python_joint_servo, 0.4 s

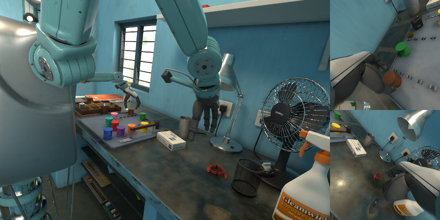R joints 24 147 -57 127 -1 15 118, 302 -500 206, 0 0 -100, 100 0 0, 96, tips 15 -12 123, 21 106 124, 4 106 125. L joints 72 25 -59 59 69 -59 -13, 658 172 65, 0 0 -100, -79 61 0, 53, tips 15 -12 124, 21 -80 125, 4 -81 125. Torso joints 330. Base. Camera -135 -672 376, 79 56 -25, 60 -79 13
right.servo_j([0.411, 2.559, -0.989, 2.211, -0.013, 0.265, 2.060])
right.gripper.move(0.096)
right.move_thumb(0.015, -0.012, 0.123)
right.move_index(0.021, 0.106, 0.124)
right.move_middle(0.004, 0.106, 0.125)
left.servo_j([1.263, 0.445, -1.023, 1.031, 1.205, -1.034, -0.233])
left.gripper.move(0.053)
left.move_thumb(0.015, -0.012, 0.124)
left.move_index(0.021, -0.080, 0.125)
left.move_middle(0.004, -0.081, 0.125)
torso.move(0.330)
base.move(0.000, 0.000, 0.000)

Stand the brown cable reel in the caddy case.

left.servo_j([1.237, 0.437, -1.025, 1.012, 1.201, -1.002, -0.248])
left.gripper.move(0.040)
left.move_thumb(0.015, -0.019, 0.124)
left.move_index(0.021, -0.074, 0.125)
left.move_middle(0.004, -0.073, 0.125)
